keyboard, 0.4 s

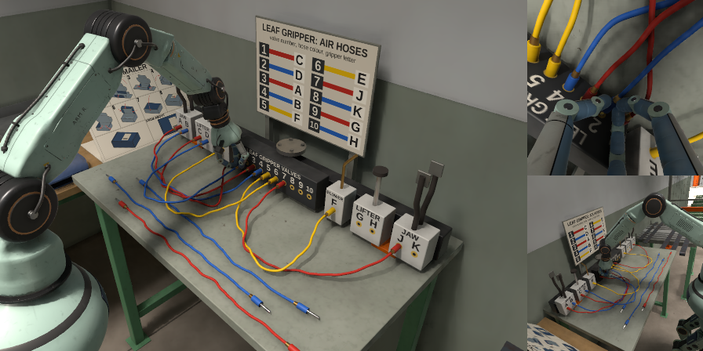R -83 694 1135, 28 96 5, -77 19 61, 6, tips 0 -14 145, 7 7 143, -4 8 142. Base. Camera 752, 0 54 84, 100 0 0

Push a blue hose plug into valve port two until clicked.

> a2 f1 s1 i3 l3 z7 thumb 0 -20 9 index 17 12 10 middle -15 15 11
